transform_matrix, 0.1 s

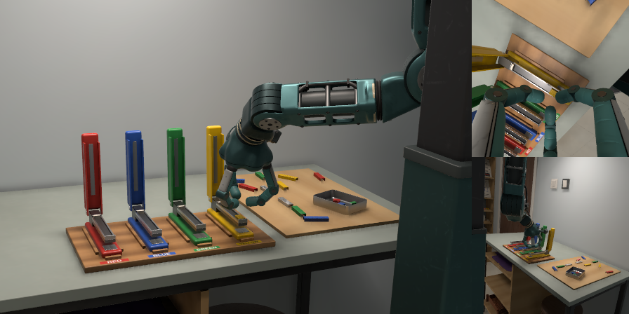R 324 184 72, 21 0 -98, -98 -1 -21, 20, tips 0 -19 136, 16 9 136, -16 9 136. Base. Camera -759 659 473, 89 -38 -25, -39 -92 3
matrix: 0.008 -0.978 0.209 0.324 -1.000 -0.009 -0.003 0.184 0.005 -0.209 -0.978 0.072; gripper: 0.020; thumb: 0.000 -0.019 0.136; index: 0.016 0.009 0.136; middle: -0.016 0.009 0.136
base: 0.000 0.000 0.000

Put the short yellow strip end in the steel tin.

matrix: 0.009 -0.979 0.206 0.324 -1.000 -0.009 0.001 0.184 0.001 -0.206 -0.979 0.071; gripper: 0.022; index: 0.017 0.010 0.137; middle: -0.016 0.010 0.136
base: 0.000 0.000 0.001
